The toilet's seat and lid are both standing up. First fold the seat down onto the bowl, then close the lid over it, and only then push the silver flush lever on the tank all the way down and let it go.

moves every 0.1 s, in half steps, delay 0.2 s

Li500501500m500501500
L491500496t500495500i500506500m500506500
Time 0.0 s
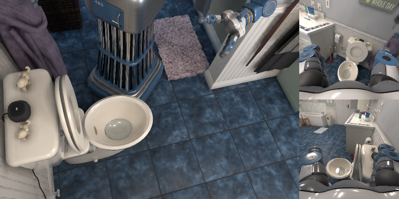C565 R415685442541518411409500458115t500428616i515570617m485570617e377601509 L568670392418518446443472577115t500572616i515429617m485429617e580596451

L475502492504498499500t500488500i500512500m500512500
R498500501 L453504485508494498500t500488500i500511500m500511500
R497500503 L432506476511492495500t500489499i500511499m500511499
R495500503 L416508470515488494500t500490499i500511499m500511499
R495498503 L405508467517486494500t500489500i500511500m500511500
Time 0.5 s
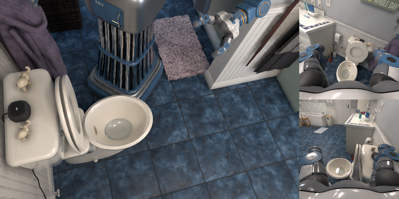C565 R415685442541518411409500458115t500428616i515570617m485570617e377601509 L560670390420521444440470574098t500561616i515441618m485441618e577594451

R495498503 L402508465519486493500t500488500i500512500m500512500
R495500503 L402508465521486493500t500488500i500512500m500512500
R495500503 L402508465521484493500t500488500i500512500m500512500
R493500504 L402508465519484493500t500488500i500512500m500512500
R493500504 L401508468519486493500t500488500i500512500m500512500
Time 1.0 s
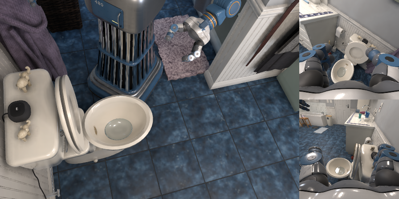C565 R414685443541518411409500458115t500428616i515570617m485570617e377601510 L533673380429536440430462560067t500546616i515456617m485456617e566585448

R493498506 L401508468519486493500t500488500i500512500m500512500
R493498506 L399506470519484493500t500487500i500512500m500512500
R493500504 L399506477519484493500t500497499i500502499m500502499
R491500504 L398508487519486493500t500491497i500507498m500507498
R491500506 L398508498519486493500t500496500i500505500m500505500
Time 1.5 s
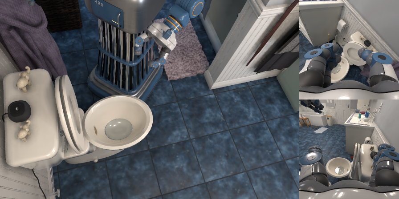C565 R412685445541518411409500458115t500428616i515570617m485570617e377601511 L505675371441552438420457541035t500529616i515472618m485472618e557582443

R493500506 L417506505515488494500t500495498i500504499m500504499
L444504508510492497500t500491496i500508497m500508497
R499500502 L463504508508494498500t500500501i500501500m500501500
L470504506508494498500t500497499i500503499m500503499
R498498501 L468502504506494498500t500503503i500498502m500498502
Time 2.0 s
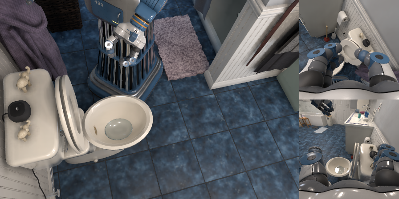C565 R410685446541518411409500458115t500428616i515570617m485570617e377600512 L482678371450563441414456526019t500521613i515479615m485479615e543581435

R496500501 L464502505506496498500t500499500i500501500m500501500
R497500503 L463502508505496497500t500503501i500498501m500498501
R499498502 L461502510507494496500t500502501i500499501m500499501
R497498503 L454502512508494498500i500500501m500500501
R495500503 L452504513508494498500
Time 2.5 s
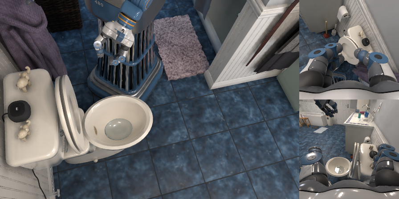C565 R409685446541518411409500458115t500428616i515570617m485570617e377600512 L474679373454568443412457520022t500523615i515478617m485478617e529578436

L450504513509492496500
R497500503 L432506518513490495500
R495498503 L409508524515488494500
R493498504 L397510527517486494500
R495500503 L395510527519486493500
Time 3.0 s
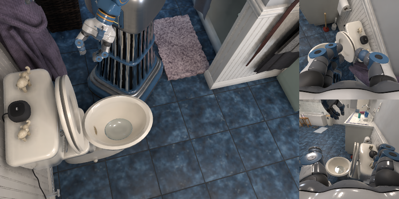C565 R408685447541519411409500458115t500428616i515570617m485570617e377600513 L458680377460575447410458508024t500524616i515478617m485478617e505575442

R497500503 L403510525517488494500
R499500502 L415510522513490495500
L436508517510492497500e467520500
L456504513506494498500e485512491
R500498500 L479502506504498499500e492506494
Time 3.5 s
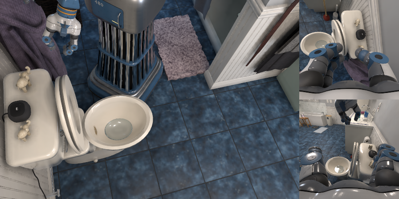C565 R407685447541518411409500458115t500428616i515570617m485570617e377600514 L430684384471585455407464491024t500524616i515478617m485478617e481582449

Le498502499
R501500502
hold
hold
hold
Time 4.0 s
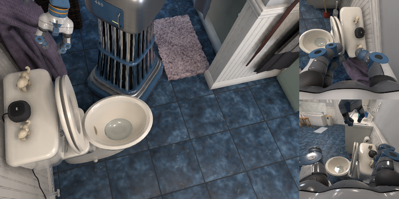C565 R407685447541518411409500458115t500428616i515570617m485570617e377600514 L427684384472586457407464489024t500524616i515478617m485478617e480583448

hold
R500498500 L501502502
Re507500504 L501508502e500508500
Re512500505 L500514500e502514499
Re514500507 L500516500e502518499
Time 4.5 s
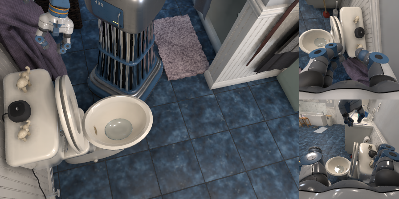C565 R407685447541518411409500458115t500428616i515570617m485570617e378600514 L427684384472586457407464489024t500524616i515478617m485478617e479583448

Re517500510 L500518500e500520500
Re520500511 L501524502e500526500
Re524502512 L501528502e500530500
Re526502514 L500532500e500534500
Re531504515 L500534500e500536500
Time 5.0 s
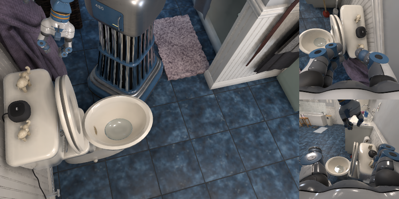C565 R407685447541519411409500458115t500428616i515570617m485570617e381600516 L427691384472586457407464489024t500524616i515478617m485478617e480588448

Re533504516 L500538500e500538500
Re534506520 L500540500e500540500
Re536508520 L500540500e500540500
R500498500e536510520 L501540502e500540500
Re536512520 L502542501e498540501
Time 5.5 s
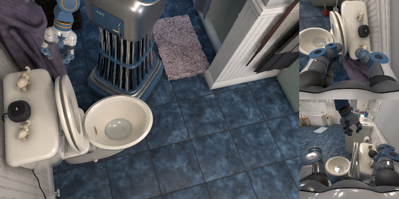C565 R407685447541519411409500458115t500428616i515570617m485570617e390601521 L427701384472586457407464489024t500524616i515478617m485478617e479599448

Re536514520 L502544499e498542501
Re538516519 L500542500e498542499
Re538518519 L500542500e500540500
Re537520521 L501540502e500540500
Re536522520 L501538502e502538499
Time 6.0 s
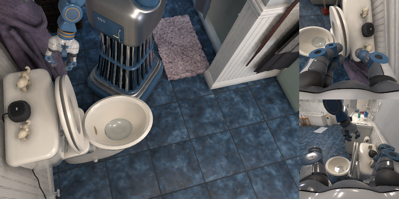C565 R407685447541519411409500458115t500428616i515570617m485570617e400605526 L427713384472586457407464489024t500524616i515478617m485478617e479610448

R501500502e536522520 L500534500e502538501
Re536524520 L502532499e504536501
Re531524517 L500530500e504534501
R500500500e524520512 L500526500e502528501
Re517516510 L500520500e501522502
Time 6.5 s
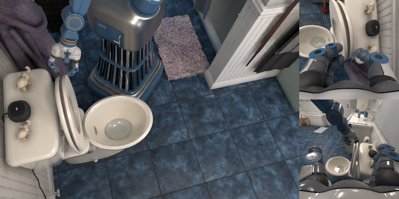C565 R407685447541519411409500458115t500428616i515570617m485570617e411611532 L427723384472586457407464489024t500524616i515478617m485478617e479621448

Re514514507 L501518502e500518500
L501514502e500514500
L500508500e500510500
L500504500e500504500
Le500502500
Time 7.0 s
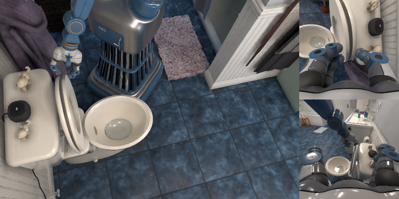C565 R407685447541519411409500458115t500428616i515570617m485570617e416615534 L427728384472586457407464489024t500524616i515478617m485478617e480627448

hold
hold
L501516496
L503532489
R500502500 L504544484
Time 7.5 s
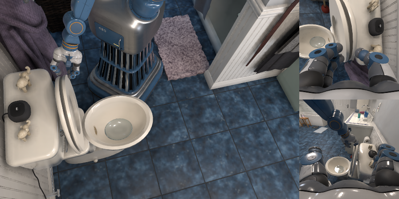C565 R407685447541518411409500458115t500428616i515570617m485570617e417616535 L427730384472586457407464489024t500524616i515478617m485478617e479628448

L504546483
L505538486
L504526491498500501500
L510514497499500502500
L517508504499500504500
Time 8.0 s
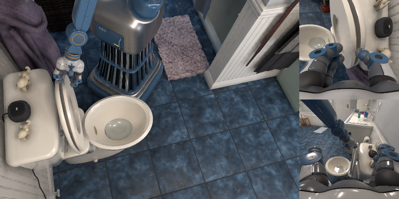C565 R407685447541519411409500458115t500428616i515570617m485570617e417616535 L428740380472586457407464489024t500524616i515478617m485478617e475634443

L533508508498500509500e491496515
L544510511497500513500e482498527
L551512514496502517500t500499500e480502526
L552512516495504520500
L549510514494504524500
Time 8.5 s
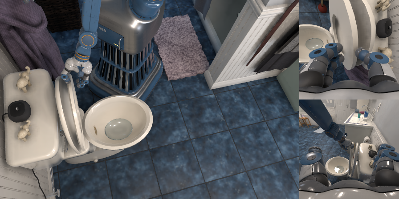C565 R407685447541518411409500458115t500428616i515570617m485570617e416616535 L436742382464582455411456491024t500525616i515478617m485478617e472634446

L544510511491506527500
L546510511489508530500
L552512516490508532500
L567518518490506532500
L578526521491504529500e527560404
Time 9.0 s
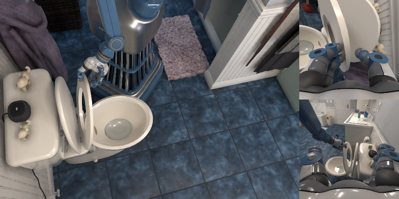C565 R407685447541518411409500458115t500428616i515570617m485570617e416616535 L449745386443566452424434500023t500524616i515478618m485478617e469638444

L587538523495498522500
L590550522500494515500
L586558521502494508500
L583562518503492505500
L581566518505490505500
